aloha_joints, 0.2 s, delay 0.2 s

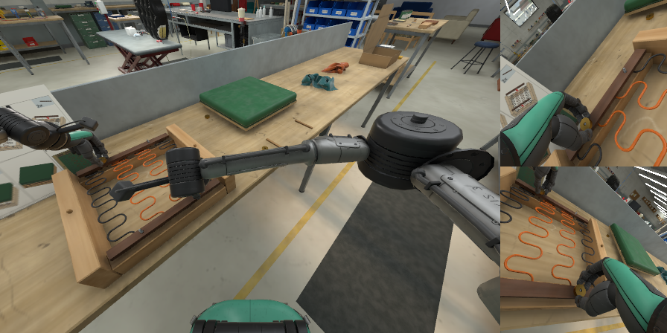R joints 93 7 -95 107 43 -81 84, 419 150 83, 3 1 -100, 94 35 3, 16, tips 14 31 124, 24 63 126, 6 61 125, -10 41 57, -21 40 51. L joints 116 83 -118 96 63 -50 47, 544 491 81, 1 1 -100, -93 -37 -2, 18, tips 14 -31 124, 24 -63 126, 6 -64 125, -10 -41 56, -22 -42 51. Torso joints 216. Base. Head 0 38. Camera 153 0 465, 68 0 -73, 0 -100 0
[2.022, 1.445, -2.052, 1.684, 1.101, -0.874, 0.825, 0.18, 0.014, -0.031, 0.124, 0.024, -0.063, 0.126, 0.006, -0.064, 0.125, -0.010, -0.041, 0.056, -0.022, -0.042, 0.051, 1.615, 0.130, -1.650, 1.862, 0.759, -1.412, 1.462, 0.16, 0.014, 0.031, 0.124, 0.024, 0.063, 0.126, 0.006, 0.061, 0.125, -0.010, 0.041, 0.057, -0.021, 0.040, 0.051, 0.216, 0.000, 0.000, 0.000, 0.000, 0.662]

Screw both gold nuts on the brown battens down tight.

[1.990, 1.463, -2.021, 1.556, 1.568, -0.715, 0.047, 0.03, 0.016, -0.052, 0.117, 0.022, -0.053, 0.122, 0.006, -0.054, 0.122, -0.010, -0.043, 0.056, -0.021, -0.041, 0.051, 1.575, -0.055, -1.624, 1.699, 0.766, -1.759, 1.837, 0.01, 0.019, 0.052, 0.117, 0.021, 0.048, 0.121, 0.005, 0.053, 0.121, -0.010, 0.042, 0.056, -0.022, 0.042, 0.051, 0.217, 0.000, 0.000, 0.000, 0.000, 0.662]
